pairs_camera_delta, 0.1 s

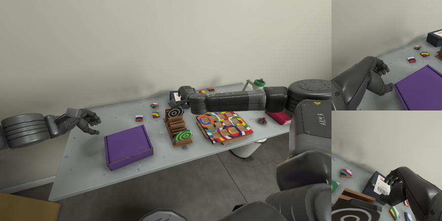R 87 -64 697, -9 31 95, -10 -95 30, 37, tips 15 21 125, 21 73 126, 4 72 125, -12 73 122, -28 76 109. L -287 68 513, 31 53 79, 28 74 -61, 35, tips 15 -22 124, 21 -72 125, 4 -72 125, -13 -73 122, -28 -75 109. Base. Camera 544, 2 -73 -69

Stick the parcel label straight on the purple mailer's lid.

R: position x=+9 y=+11 z=+26 rotation rx=+1.2 ry=+1.3 rz=+0.2 grip=+1 thumb thumb_x=+0 thumb_y=+0 thumb_z=+0 index index_x=+0 index_y=+1 index_z=+0 middle middle_x=+0 middle_y=-1 middle_z=+0 little little_x=+0 little_y=-1 little_z=+0 | L: position x=+0 y=+0 z=+0 thumb thumb_x=+0 thumb_y=+0 thumb_z=+0 index index_x=+0 index_y=+0 index_z=+0 middle middle_x=+0 middle_y=+0 middle_z=+0 ring ring_x=+0 ring_y=+0 ring_z=+0 little little_x=+0 little_y=+0 little_z=+0 | base forward=+0 left=+0 turn_left=+0.0
